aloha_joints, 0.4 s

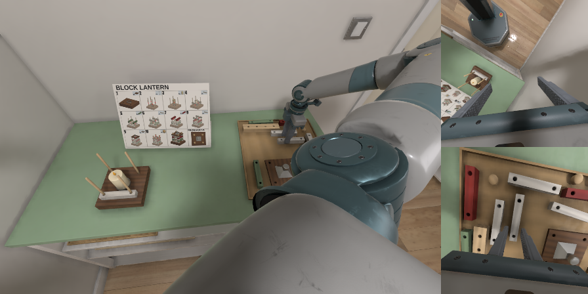R joints 61 99 -100 97 91 -52 -51, 299 -714 823, 0 1 -100, -74 67 1, 35. L joints 101 47 -71 102 -76 115 -121, 562 289 1241, 0 0 -100, 0 100 0, 128. Torso joints 764. Base. Head -46 50. Camera 107 -57 1484, 44 -46 -77, -72 -70 0
[1.765, 0.822, -1.230, 1.774, -1.324, 2.009, -2.111, 1.00, 1.070, 1.732, -1.743, 1.687, 1.582, -0.900, -0.896, 0.27, 0.764, 0.000, 0.000, 0.000, -0.802, 0.879]

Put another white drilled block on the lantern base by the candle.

[1.765, 0.823, -1.230, 1.774, -1.324, 2.009, -2.111, 1.00, 1.056, 1.720, -1.760, 1.679, 1.574, -0.864, -0.887, 0.00, 0.764, 0.000, 0.000, 0.000, -0.801, 0.879]
